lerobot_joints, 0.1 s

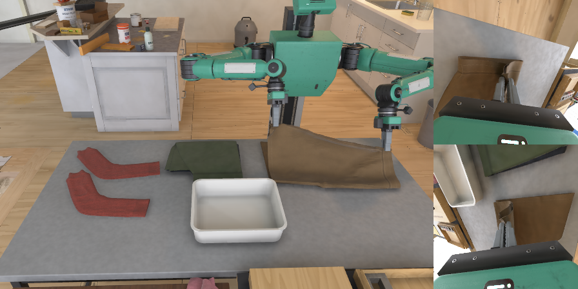R joints 98 51 -84 117 -105 86 -24, 597 -220 180, 47 1 -88, -88 0 -47, 2. L joints 97 45 -95 106 69 -76 -25, 664 205 109, 46 1 -89, 89 0 46, 8. Torso joints 509. Base. Camera 1707 -474 815, -83 2 -55, 2 100 1
{"right_j1.pos": 98.1, "right_j2.pos": 51.2, "right_j3.pos": -84.2, "right_j4.pos": 116.9, "right_j5.pos": -105.4, "right_j6.pos": 86.5, "right_j7.pos": -24.3, "right_grip.pos": 2, "left_j1.pos": 96.7, "left_j2.pos": 44.8, "left_j3.pos": -94.5, "left_j4.pos": 106.0, "left_j5.pos": 69.4, "left_j6.pos": -76.2, "left_j7.pos": -25.3, "left_grip.pos": 7, "t1.pos": 508.6, "forward.pos": 0.0, "left.pos": 0.0, "turn_left.pos": 0.0}

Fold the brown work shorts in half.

{"right_j1.pos": 96.3, "right_j2.pos": 53.3, "right_j3.pos": -84.9, "right_j4.pos": 122.5, "right_j5.pos": -109.4, "right_j6.pos": 85.4, "right_j7.pos": -20.6, "right_grip.pos": 3, "left_j1.pos": 95.7, "left_j2.pos": 46.1, "left_j3.pos": -95.0, "left_j4.pos": 109.4, "left_j5.pos": 66.2, "left_j6.pos": -75.5, "left_j7.pos": -22.5, "left_grip.pos": 5, "t1.pos": 508.7, "forward.pos": -0.2, "left.pos": 0.1, "turn_left.pos": 0.0}
